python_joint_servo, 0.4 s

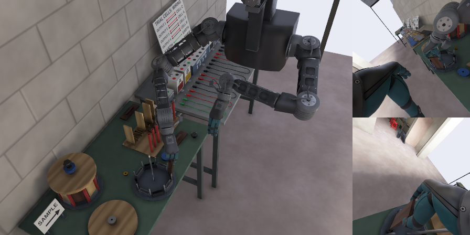R joints 52 41 -63 82 63 -49 -10, 639 -196 168, 8 -7 -99, 73 69 0, 32, tips 15 14 124, 15 76 126, 6 45 62, -10 43 55. L joints 75 18 -85 114 40 -97 90, 457 -46 300, 0 0 -100, -100 0 0, 96, tips 15 12 123, 21 -106 124, 4 -106 125, -13 -107 122. Torso joints 472. Base. Camera 1462 336 1434, -61 -36 -71, -46 89 -6
right.servo_j([0.916, 0.724, -1.097, 1.438, 1.103, -0.856, -0.181])
right.gripper.move(0.032)
right.move_thumb(0.015, 0.014, 0.124)
right.move_index(0.015, 0.076, 0.126)
right.move_middle(0.006, 0.045, 0.062)
right.move_ring(-0.010, 0.043, 0.055)
left.servo_j([1.306, 0.319, -1.479, 1.982, 0.693, -1.697, 1.563])
left.gripper.move(0.096)
left.move_thumb(0.015, 0.012, 0.123)
left.move_index(0.021, -0.106, 0.124)
left.move_middle(0.004, -0.106, 0.125)
left.move_ring(-0.013, -0.107, 0.122)
torso.move(0.472)
base.move(0.000, 0.000, 0.000)

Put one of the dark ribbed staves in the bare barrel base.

right.servo_j([0.900, 0.724, -1.090, 1.395, 1.133, -0.818, -0.239])
right.gripper.move(0.017)
right.move_thumb(0.015, 0.024, 0.123)
right.move_index(0.017, 0.066, 0.124)
right.move_ring(-0.010, 0.043, 0.056)
